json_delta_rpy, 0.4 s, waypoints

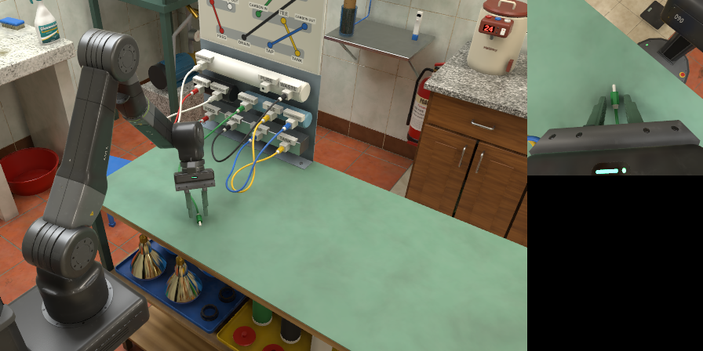R 455 -31 27, -30 -36 -88, -76 65 0, 32. Base. Camera -306 -812 979, 65 47 -60, 60 -80 2

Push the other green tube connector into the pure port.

{"arm": {"position": {"x": -2.2, "y": -3.0, "z": -9.1}, "rotation": {"roll": 0.0, "pitch": -0.1, "yaw": 0.0}}}
